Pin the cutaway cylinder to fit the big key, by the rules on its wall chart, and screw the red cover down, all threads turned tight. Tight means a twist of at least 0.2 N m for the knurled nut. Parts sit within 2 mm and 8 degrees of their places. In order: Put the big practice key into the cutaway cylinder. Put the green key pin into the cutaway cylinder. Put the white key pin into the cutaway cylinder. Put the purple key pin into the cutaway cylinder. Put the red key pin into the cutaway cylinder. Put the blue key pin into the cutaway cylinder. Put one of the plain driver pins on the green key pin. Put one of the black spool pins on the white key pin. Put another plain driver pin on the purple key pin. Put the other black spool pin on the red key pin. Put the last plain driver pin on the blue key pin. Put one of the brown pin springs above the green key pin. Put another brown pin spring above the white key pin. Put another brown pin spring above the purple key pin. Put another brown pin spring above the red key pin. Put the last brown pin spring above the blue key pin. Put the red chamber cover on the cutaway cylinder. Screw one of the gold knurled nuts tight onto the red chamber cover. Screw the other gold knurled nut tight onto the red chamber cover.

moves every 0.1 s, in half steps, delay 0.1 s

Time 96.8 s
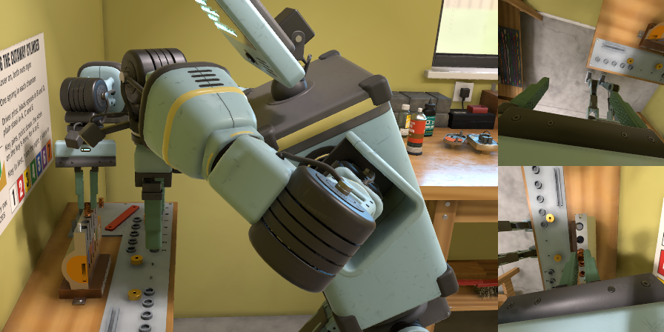C520 R431615494504598482404498472012e450567578 L477589427500600500489500599110e524559372

R501506498522500502500
R500506497523500504500
R500506497519500503500
R501506498513500503500
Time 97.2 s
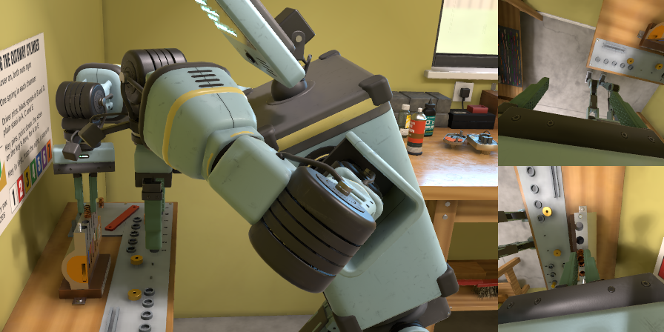C520 R431616494502600497404501471012e451564570 L477589427500600500489500599110e524559372

R500504500507500501500
hold
hold
hold
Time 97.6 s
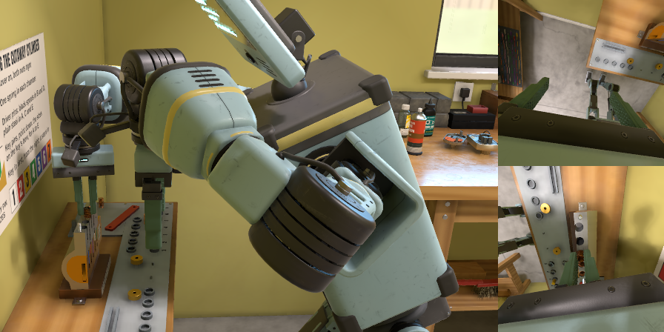C520 R431617494501600500404501472012e451564568 L477589427500600500489500599110e524559372

R500500500500500500514
hold
hold
hold
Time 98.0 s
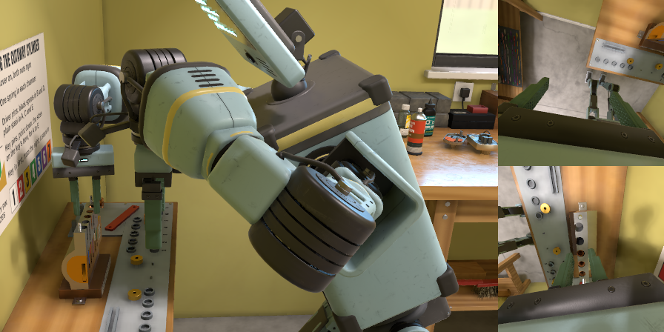C520 R431617494501600500404501472026e451564568 L477589427500600500489500599110e524559372

R502486504
R506464515
R509460539
R516478568
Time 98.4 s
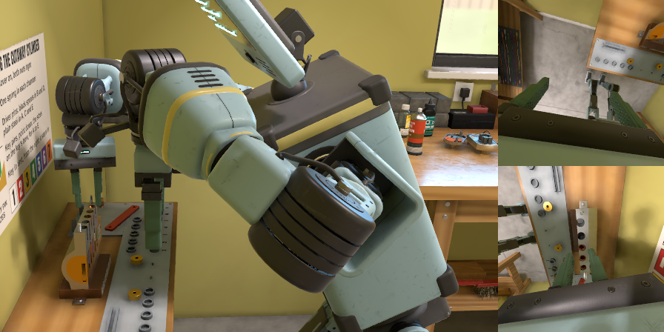C520 R432611498501600500404501471026e451561572 L477589427500600500489500599110e524559372

R521498590
R525514599e512498601
R525528596e516508599
R524536593
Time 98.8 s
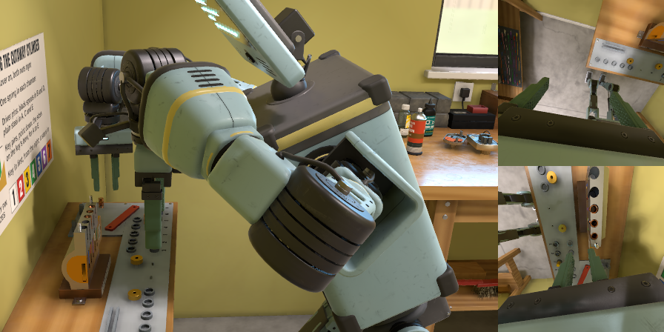C520 R437613518501600500404501471026e454561593 L477589427500600500489500599110e524559372

R524542593
R523542592
R523548592
R521552588
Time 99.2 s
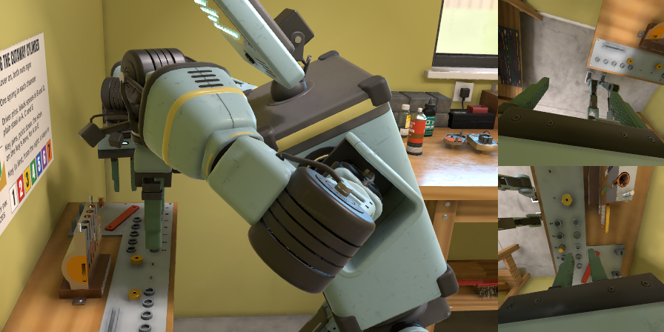C520 R442623538501600500404501472026e460568613 L477589427500600500489500599110e524559372

R519556583e543530577
R520560579e547526572
R518562567
R513560547
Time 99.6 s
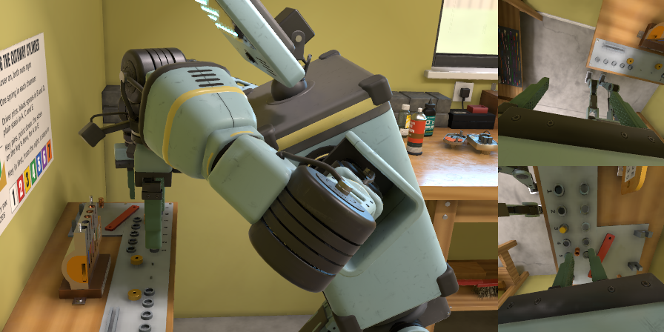C520 R446636555501600500404501472026e469575628 L477589427500600500489500599110e524559372

R507544526
R502520510
R500504503
hold
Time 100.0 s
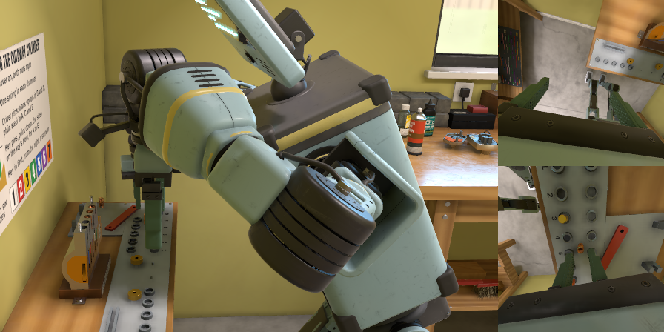C520 R447642558501600500404501471026e471578631 L477589427500600500489500599110e524559372

hold
R500518500
R500534500
R500536500
R500528500
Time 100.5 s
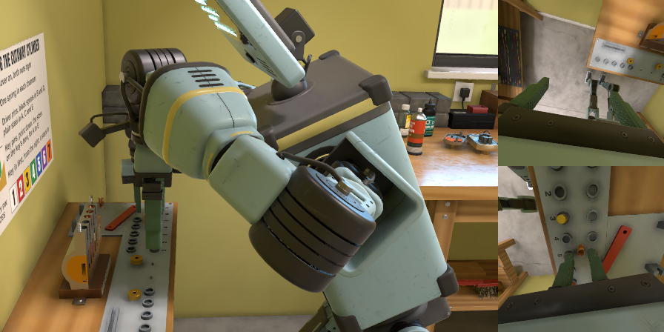C520 R447646558501600500404501472026e471580631 L477589427500600500489500599110e524559372

R500514500
R500504500
hold
hold
R500500500502500501474
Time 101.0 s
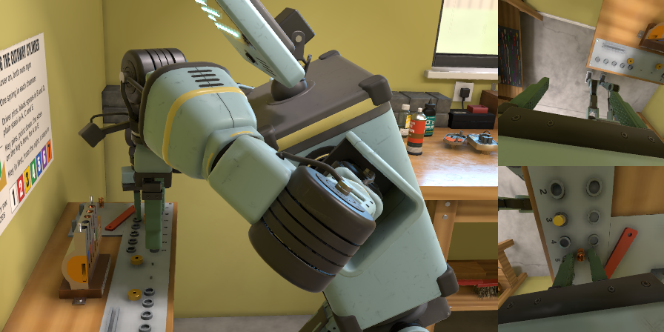C520 R447649558501600500404501472026e471581631 L477589427500600500489500599110e524559372

hold
hold
hold
hold
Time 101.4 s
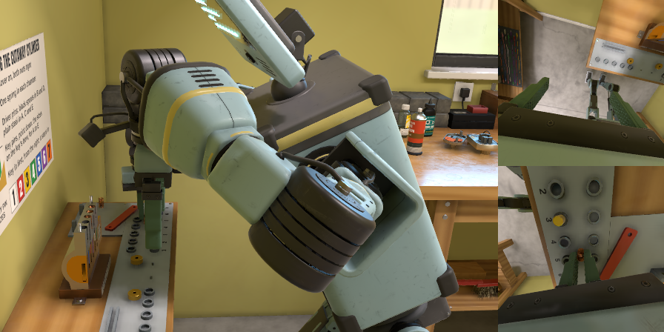C520 R447649558501600501404501472012e470581630 L477589427500600500489500599110e524559372

hold
R500490497
R499470494
R495452478497500500500
R490442450496500499500e472470464
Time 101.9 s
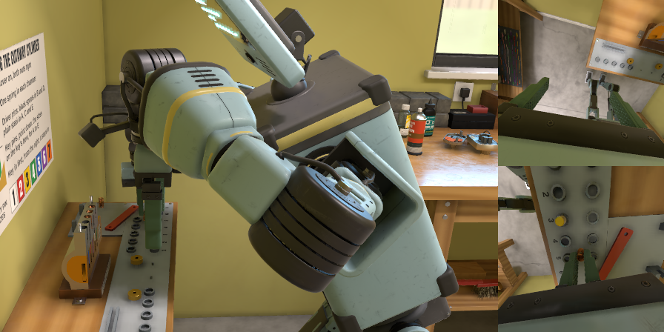C520 R447643556500600500404500472012e470579629 L477589427500600500489500599110e524559372

R485440428496500499500e459466446
R482440418494500501500e459468440
R481442417493500499500e463468438
R481442417491500498500
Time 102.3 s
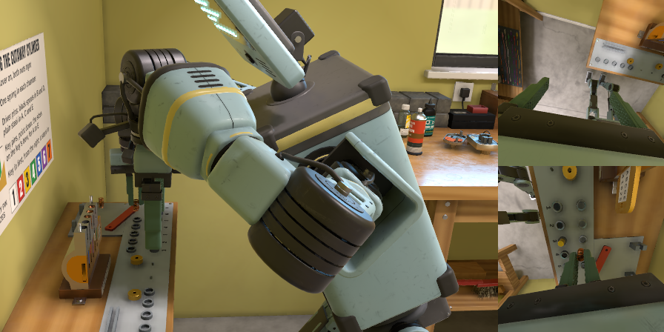C520 R443630539501600496404500472012e461572617 L477589427500600500489501599110e524559372

R481444417490500500500
R481448414490500500500
R480450411490500500500
R480452411490500500500
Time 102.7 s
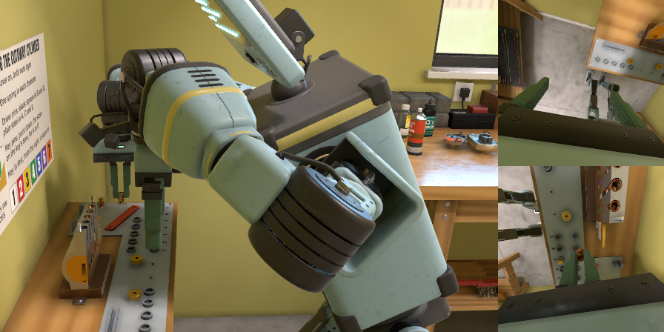C520 R439618521502599489404499472012e455567602 L477589427500600499489501599110e524559372

R480456411490500500500
R480458408490500500500e486482423
R480466408492500501500e490482424
R478478407492500501500e492488418
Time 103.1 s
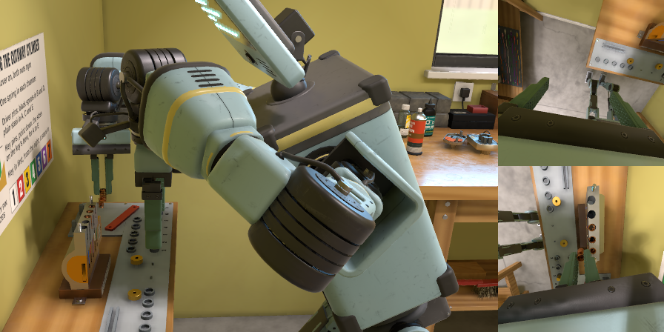C520 R435610501503598483404498472012e451563585 L477589427500600499489501599110e524559372

R481500422
R488526449497500500500
R493530474
hold
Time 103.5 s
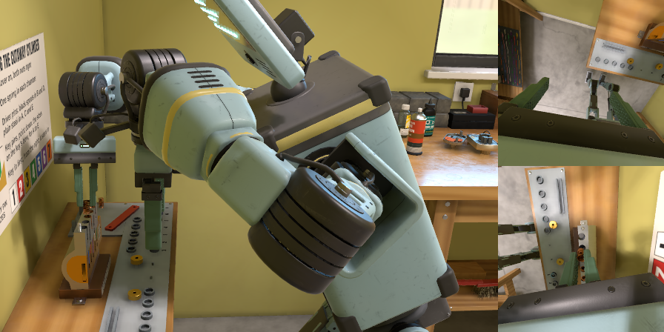C520 R432613488503598480404498472012e450565574 L477589427500600500489500599110e524559372

R500504500
hold
hold
R499508502
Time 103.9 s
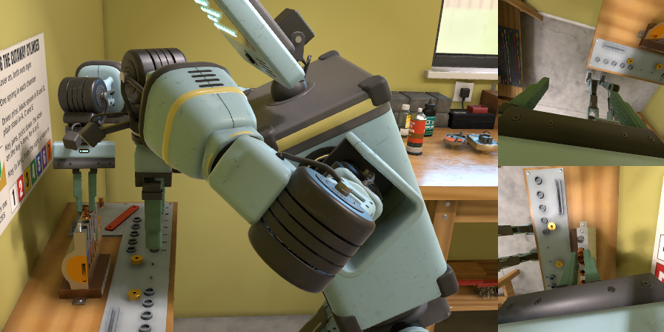C520 R432613488503598480404497472012e450565574 L477589427500600500489500599110e524559372

R499514502
R499512502507498501500
R499506502514498501500
R500504497522500502500
